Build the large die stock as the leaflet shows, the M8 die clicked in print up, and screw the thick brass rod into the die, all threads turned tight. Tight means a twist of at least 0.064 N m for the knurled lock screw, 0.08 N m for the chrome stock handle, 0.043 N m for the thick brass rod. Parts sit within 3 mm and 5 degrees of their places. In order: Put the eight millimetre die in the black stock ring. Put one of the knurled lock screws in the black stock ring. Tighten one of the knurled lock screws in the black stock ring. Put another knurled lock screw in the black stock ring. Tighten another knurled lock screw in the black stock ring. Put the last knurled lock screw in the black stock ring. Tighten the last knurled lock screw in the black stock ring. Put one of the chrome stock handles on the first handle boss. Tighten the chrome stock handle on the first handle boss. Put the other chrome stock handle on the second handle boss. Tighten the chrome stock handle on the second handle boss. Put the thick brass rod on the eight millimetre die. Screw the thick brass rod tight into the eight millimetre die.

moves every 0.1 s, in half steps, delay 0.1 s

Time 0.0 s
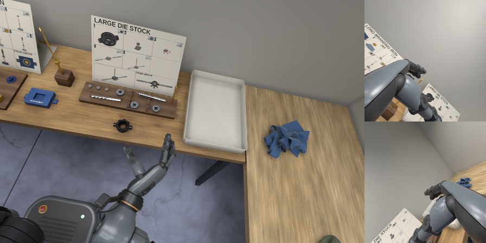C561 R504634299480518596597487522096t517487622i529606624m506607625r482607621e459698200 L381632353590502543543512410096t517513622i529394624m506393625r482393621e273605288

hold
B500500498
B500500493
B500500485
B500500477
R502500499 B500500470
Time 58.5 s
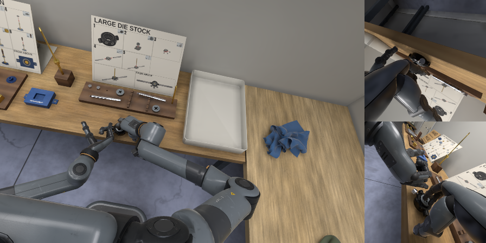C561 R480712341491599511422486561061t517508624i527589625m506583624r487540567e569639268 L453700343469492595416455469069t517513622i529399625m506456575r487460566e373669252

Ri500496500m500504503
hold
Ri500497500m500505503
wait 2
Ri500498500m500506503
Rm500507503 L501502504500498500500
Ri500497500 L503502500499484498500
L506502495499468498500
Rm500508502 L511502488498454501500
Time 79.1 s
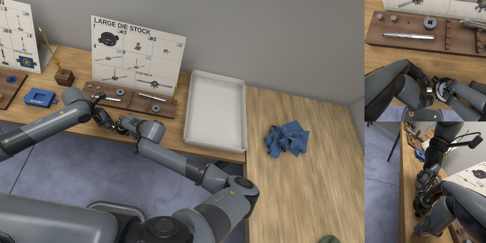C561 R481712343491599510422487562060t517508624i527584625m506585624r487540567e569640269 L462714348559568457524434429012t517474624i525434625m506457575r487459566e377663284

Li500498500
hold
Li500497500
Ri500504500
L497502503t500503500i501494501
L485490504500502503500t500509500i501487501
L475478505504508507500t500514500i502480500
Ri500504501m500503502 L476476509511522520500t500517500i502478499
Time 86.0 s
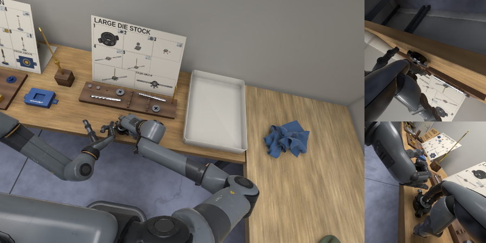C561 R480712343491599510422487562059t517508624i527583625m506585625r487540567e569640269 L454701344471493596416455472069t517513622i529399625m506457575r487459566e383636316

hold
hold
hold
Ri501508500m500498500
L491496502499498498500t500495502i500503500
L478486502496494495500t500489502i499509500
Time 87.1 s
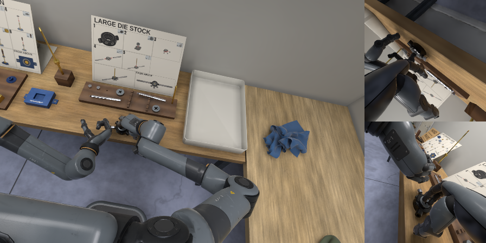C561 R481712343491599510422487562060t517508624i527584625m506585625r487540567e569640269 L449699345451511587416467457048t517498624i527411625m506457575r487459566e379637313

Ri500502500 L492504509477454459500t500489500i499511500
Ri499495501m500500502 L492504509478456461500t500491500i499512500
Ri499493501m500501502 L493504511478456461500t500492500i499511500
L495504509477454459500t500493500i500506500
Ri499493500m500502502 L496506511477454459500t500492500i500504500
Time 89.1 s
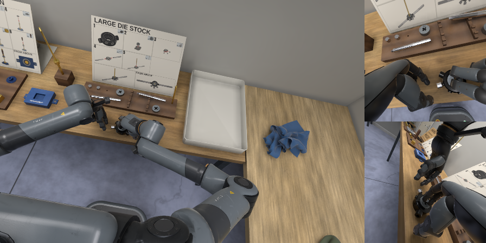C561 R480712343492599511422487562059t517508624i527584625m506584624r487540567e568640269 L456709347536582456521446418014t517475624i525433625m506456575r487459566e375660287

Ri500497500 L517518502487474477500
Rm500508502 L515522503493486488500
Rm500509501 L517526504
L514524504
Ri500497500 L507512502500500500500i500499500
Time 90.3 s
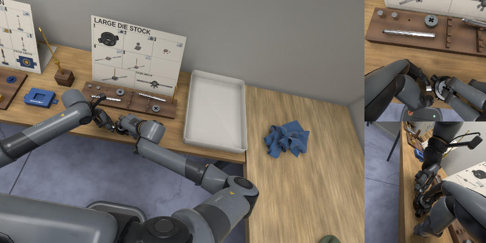C561 R480712343492599511423487562060t517508624i527585624m506585624r487540567e568640269 L462714347560568458526434430012t517475624i525436624m506456575r487459566e379665281

L498508507500498500500t502480494i499515495m500500497r500500497
Ri500496501 Lt503474490i498523490
L498502504t503475490i498521490m500500497r500500497
Lt504475490i498521490m500500497r500500497
L498502504506500501500i498522490m500500497
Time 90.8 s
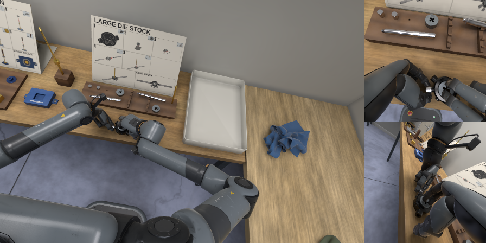C561 R481712343492599511423487562061t517508624i527585625m506586625r487540567e569640269 L463715348561568459527434430001t516466622i525442622m506456571r487459563e379665281

L497502503520500502500t505475490m500500497r500500497
Ri500496500 L497502500535500502500m500500497r500500497
L499502498545502502500
Rm500507501 L497502497554502502500t504474489i498522489m500500497r500499497e477508441
L499502496559500503500
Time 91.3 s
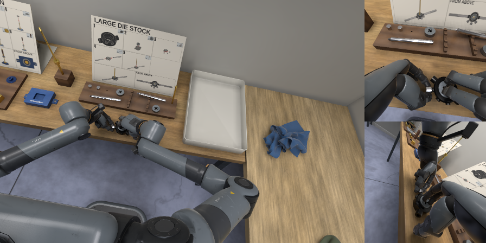C561 R481712343491599511423487562061t517508624i527585625m506586625r487540567e569640269 L462714348560578480528457414001t516466622i525442623m506456567r487459559e376667273

Ri500496499m500506501 L499504496562500503500
L499504496558500501500t504475490i498524488m500499498r500499499
L501502494550500501500e514512426
L501500494543500501500
Rm500506502 L502500496530502501500t505478491i498525487r500499500
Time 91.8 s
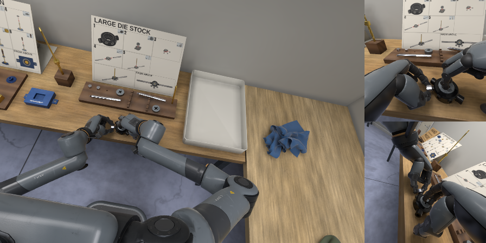C561 R480712343492599511422487562060t517508624i527585624m506586624r487540567e568640269 L462715348557579522530505405000t516463621i525441624m506455564r486458557e376670254

Rm500506502 L502500499514502499500
R504522499i500496501
hold
hold
R504512499 Lt504481492i498525487
R504502499i500497500e503488510 L503498503500502500500t503482493i498524488
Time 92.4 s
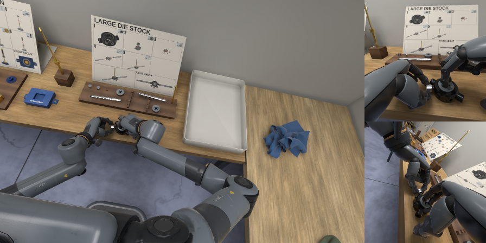C561 R480712343491599511422487562060t517508624i527584625m506585625r487540567e569640269 L462715347557577529529514405000t517463621i525440624m506455563r486457557e378671247

R503502500496500495500m500505501e502488512 L501498507500512500500
Ri500498500 L500500513502524499500
R500504500 L500500518502540499500t504483494i498522489
Rm500503500 L502500524500554500500
Ri500500501 L507500531500566500500i498520490e425420645
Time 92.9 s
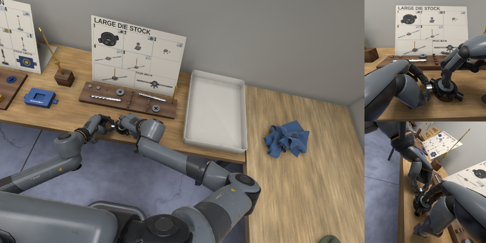C561 R481711343493599509422489562060t517508624i527583625m506587626r487540567e569638270 L462715349562576519512515402000t516464622i525442623m506455563r486457557e370668256

R499506498i500501500m500501500 L508502532500574500500i499518491e444396668
Ri500503500 L505502532500570500500t504479492i498520490
Rm500499500 L504502527500560500500
Ri500502500 L504502520498544501500
Ri500501500m500498500 L501502514500532503500
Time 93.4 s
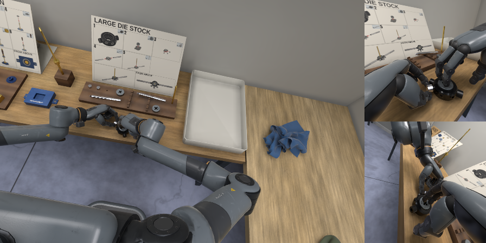C561 R481711343493599509422489562062t517508624i527584625m506589625r487540567e569638270 L466715354562576479451516414000t517465622i524443623m506455563r486457557e361644295

Rm500497499 L498502507500518503500
Rm500496499 Lt502484495i499515494
Rm500495499 Lt501495498i500505498
L498502501t500501500i500499500
Ri500499499m500498500 L498502501t500502500
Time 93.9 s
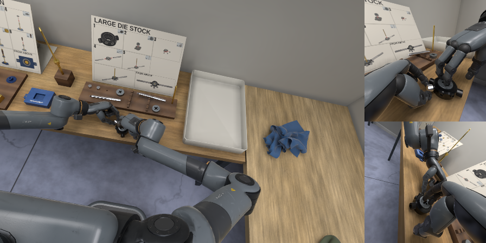C561 R481711343493599509422489562061t517508624i527586625m506586624r487540567e569638270 L466716355557576470439515422000t517464622i524442623m506455563r486457557e364638303

Lt500502500i500499500
Ri500498500 Lt500503500i500499500
Ri500498500 Lt499505500i500497500
Rm500500501 Lt499505500
Lt499505500
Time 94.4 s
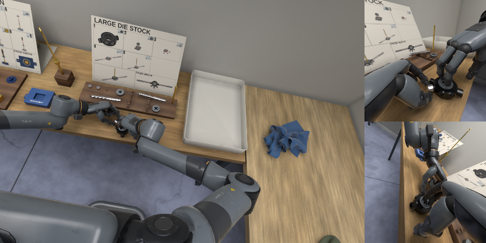C561 R481712342493599509422489562060t517508624i527585624m506584624r487540567e569638270 L465716356557577470439514422004t518467622i525439624m506455563r486457557e364638303

hold
Ri500501500
Lt499503501i500501500
Rm500501500
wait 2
L491480508503500500500t498506501i500498500m500501502r500501502
L481460518508500504500t498508502i500495501m500501506r500502506
L474452532523502515500t499504501i500494501m500502507r500503507
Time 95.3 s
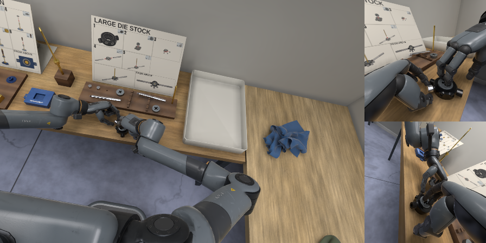C561 R481712342494599509422489562060t517508624i527585624m506585624r487540567e569638270 L465714356556577470439515422009t517472622i525438623m506455564r486457557e363637303

L472456541539506528500t500501501i500497501m500501507r500502506
R500496500 L470458548549508535500i500499501m500500506r500501504
R501492502 L468462550553508536500i500499500r500500503
R501494502 L468468550555506538500
R502500499 L467476548555506538500
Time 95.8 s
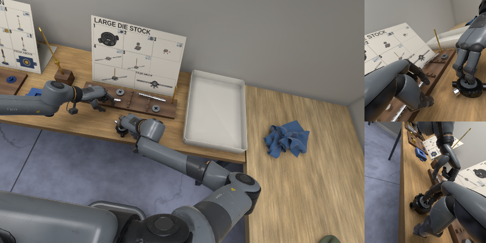C561 R481711342494599509422490562060t517508624i527585624m506585625r487540567e569637270 L456703369534594501430526433015t516476624i525433625m506457574r487460565e358624306

R502506499 L467486548555506538500e502482509
R501512502 L468494550553506539500e506494508
R500514500 L468504550553506539500e507510502
R502516499 L468512550553508536500e509524498
R502518499i500500501 L471516547548506533500e513534497
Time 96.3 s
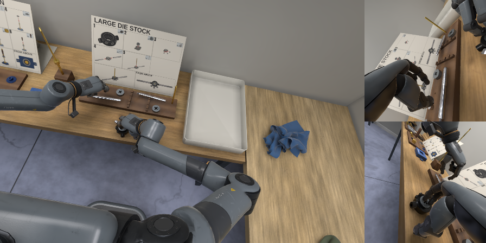C561 R481712342493599509422489562060t517508624i527585624m506584624r487540567e569638270 L446700384501587550417528452015t516476624i525432624m506456574r487460566e359621308

L476522543539504528500e517534499
L487530534521502516500
L496534527
Rm500502501 L500524516500500500500
hold
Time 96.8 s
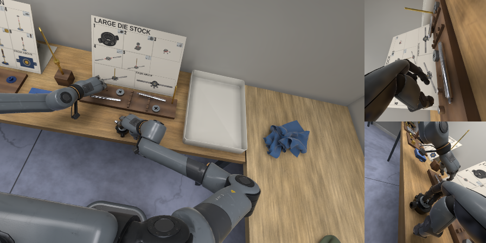C561 R481712342492599510422487562060t517508624i527585625m506584624r487540567e569638269 L440705395487568573410523463015t516476624i525432624m506456574r487460566e364630308

L500502500500500500500
hold
Rm500503501
hold
L498504504
R502520499 L498512504
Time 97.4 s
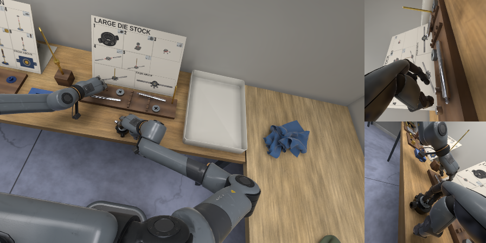C561 R481712342492599510422487562060t517508624i527585625m506584624r487540567e569638269 L440706396487567573410523463015t516476624i525432624m506456574r487460566e364631308

R500522500 L499522506
L499526506
Ri500501500m500504501 L499522506
L497514505498500501500
R502522499 L498508504
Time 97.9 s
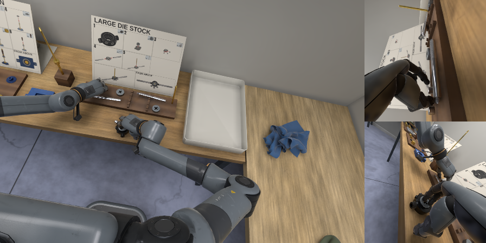C561 R481712343491599511422487562059t517508624i527584625m506584624r487540567e569639269 L440711396487567573410523463015t516476624i525432624m506456574r487460566e366634307

Rm500505501 Lt501500500
Lt501497500i500501501
Lt501494500i499507501
Li499511500
L500504503t501495500i499507500
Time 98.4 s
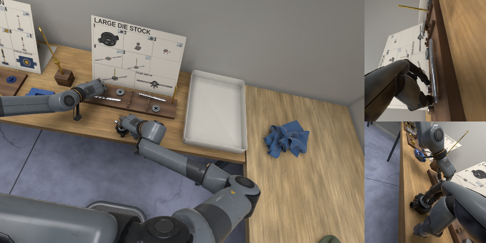C561 R481712342491599511422487562060t517508624i527585625m506584624r487540567e569639269 L440711396487567573410522463010t516472624i525435626m506456574r487460566e366634307

Rm500505502 Lt501495500i499505499
Lt501495500i500501500
Lt501498499i500505499
Lt501495498i499508497m500500498r500500498
Ri500501501m500506502 Lt501494498i499510497m500500497r500500497
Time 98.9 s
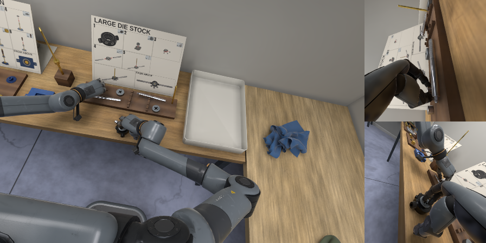C561 R481712342491599511422487562060t517508624i527585625m506584624r487540567e569639269 L440711396487567573410522463004t516468624i525440625m506456574r487460566e366634307

Lt501496499i500506498
Lm500500497r500500497
Lm500500497r500500497
Ri500501500 Lm500500497
Rm500506501 L498502504
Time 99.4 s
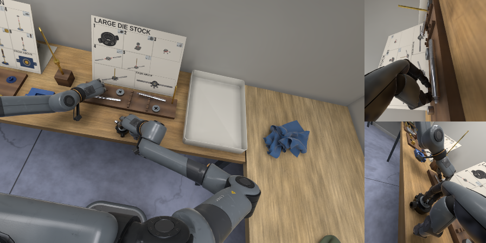C561 R481712342491599511422486562060t517508624i527585625m506585625r487540567e569639269 L440711396487567573410523463004t516469624i525442625m506456570r487460562e366634307

L498490504r500499499
L501476504
Ri500501500 L501466504
L498462501497498497500
Rm500507501 L491468486489490483500e475472495
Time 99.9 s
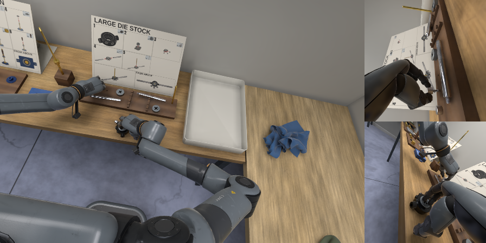C561 R481712342491599511422486562060t517508624i527585625m506585625r487540567e569639269 L440705396487568573410523463004t516469624i525442625m506456568r487459560e364631308

Ri500501500 L487478469482478468500e466476484
L484486459474470459500e463488474
L482494453470468455500m500500499e462500464
L483496452471466452500t501494498i500506498r500499499e465504461
L485500450471466452500t501493498i500507498m500499498r500499498e468504461
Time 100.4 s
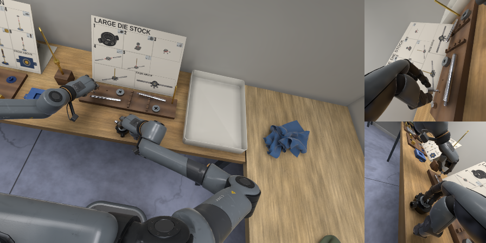C561 R481712342491599511422487562060t517508624i527585625m506585624r487540567e569639269 L437700384498585553433539437004t516469624i525442625m506456568r487459560e355626302

L492504450469466453500t501492498i499508497m500500497e472506463
L499508449469466453500t501491498i499509497m500500497r500499498e478512464
L505514447470466455500t502492498i500508497m500499498e484520464
L512520446470466455500t502491498i499508497m500499498e488526463
Rm500507502 L521526444471466452500t503492498r500500499e496536464
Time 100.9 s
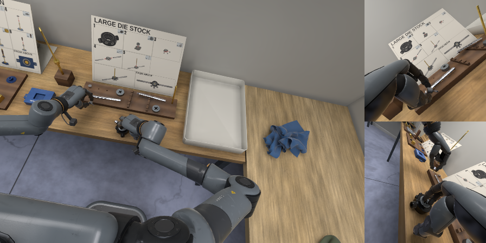C561 R481712342491599511422487562060t517508624i527585625m506585624r487540567e569639269 L437701368525592530477536410003t515468623i524442625m506455564r486457557e348629292

L530530442471466452500t503491498
L534534441469466453500t503490497i499509496
L535536442470466455500
Ri500499500 L537534444473470458500i499509497
Ri500499500 L534534454477474462500t502492498i499508498e517546460
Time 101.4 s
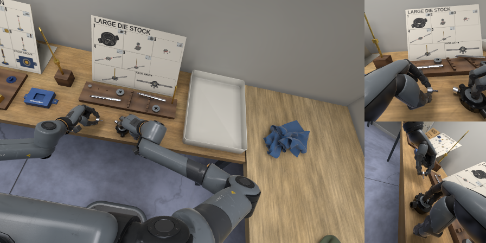C561 R481712342491599511422487562060t517508624i527585625m506585624r487540567e569639269 L447708351558580518520509402003t515468623i524442624m506455563r486457557e349642280

Ri500499500 L534532475487484477500t502495499i499505499
L533530493494494492500t502497500i499504499m500501502r500501501
L529522504m500501503r500501502
L524510507t502496499
L512502505m500500502r500500502
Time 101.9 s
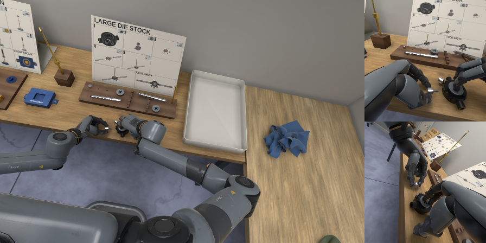C561 R481712342492599511422487562060t517508624i527585624m506585624r487540567e569639269 L456715346567572518530496405004t516469624i524442625m506456565r487458558e355652275

hold
L500502503
hold
Rm500508502
hold
Ri500500501
L501502507500498497500
L500502510501494494500
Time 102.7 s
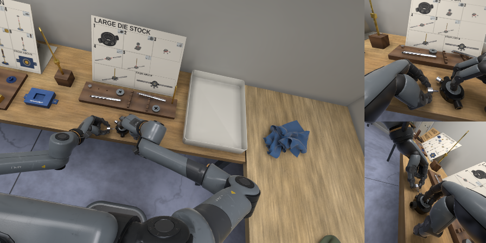C561 R481712342492599511422487562060t517508624i527585625m506585624r487540567e569639269 L458714346567572518530496405004t516469623i524442625m506456567r487458559e356653276

hold
hold
hold
L501504504
L504504505
Ri500499500 L507502505
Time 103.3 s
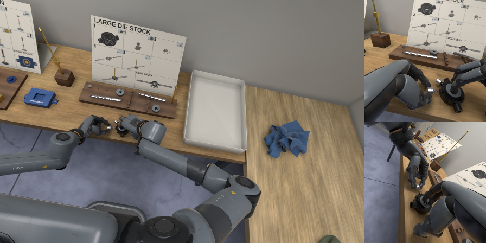C561 R481712342491599511422486562060t517508624i527585625m506585625r487540567e569639269 L458714347568571520532496405004t516469623i524442625m506456567r487458559e357654275

L508502504
L509502505
L509502505
Ri500499500 L511502504
L511502504
